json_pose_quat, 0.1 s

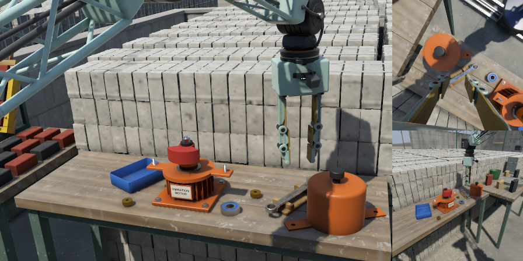R 1021 -364 954, 0 0 -100, -39 92 0, 49. Camera -12 -505 1402, 87 35 -34, 35 -93 -7
{"arm": {"position": [1.021, -0.364, 0.954], "rotation": [0.003, 0.202, -0.979, 0.000], "gripper": 0.049}}

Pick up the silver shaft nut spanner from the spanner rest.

{"arm": {"position": [1.024, -0.356, 0.942], "rotation": [-0.002, 0.120, -0.993, 0.000], "gripper": 0.046}}
